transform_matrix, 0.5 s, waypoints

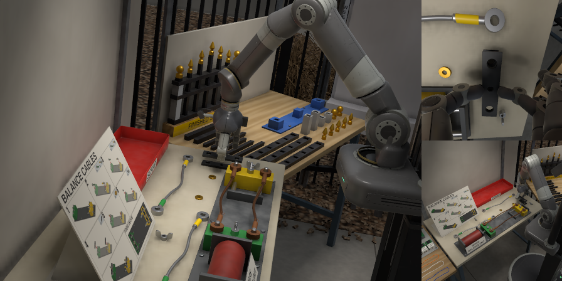R 501 -273 884, -1 -8 -100, -10 -99 8, 23, tips 0 -26 159, 30 95 176, 0 20 161, -30 96 176. Camera 548 1756 1751, 0 -93 -38, -99 -5 13
matrix: 0.995 -0.104 -0.014 0.501 -0.104 -0.992 -0.076 -0.273 -0.006 0.077 -0.997 0.884; gripper: 0.023; thumb: 0.000 -0.026 0.159; index: 0.030 0.095 0.176; middle: 0.000 0.020 0.161; ring: -0.030 0.096 0.176

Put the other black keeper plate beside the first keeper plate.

matrix: 0.994 -0.105 -0.005 0.501 -0.105 -0.991 -0.082 -0.272 0.004 0.082 -0.997 0.860; gripper: 0.009; thumb: 0.000 -0.011 0.151; middle: 0.000 -0.002 0.147
